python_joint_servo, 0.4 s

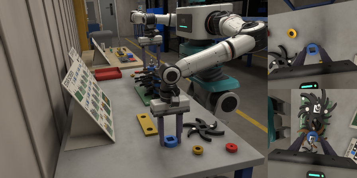R joints 99 18 -91 113 -82 88 5, 340 -16 964, 0 0 -100, 100 0 0, 72. L joints 74 76 -90 81 -91 73 -85, 432 532 814, 1 0 -100, 100 0 1, 53. Torso joints 360. Base. Camera 657 1160 1272, -16 -92 -35, -98 20 -8
right.servo_j([1.725, 0.307, -1.592, 1.974, -1.426, 1.541, 0.091])
right.gripper.move(0.072)
left.servo_j([1.287, 1.322, -1.575, 1.405, -1.596, 1.279, -1.487])
left.gripper.move(0.053)
torso.move(0.360)
base.move(0.000, 0.000, 0.000)

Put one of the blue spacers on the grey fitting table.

right.servo_j([1.697, 0.307, -1.618, 1.981, -1.465, 1.517, 0.097])
left.servo_j([1.287, 1.319, -1.576, 1.402, -1.595, 1.280, -1.488])
left.gripper.move(0.043)
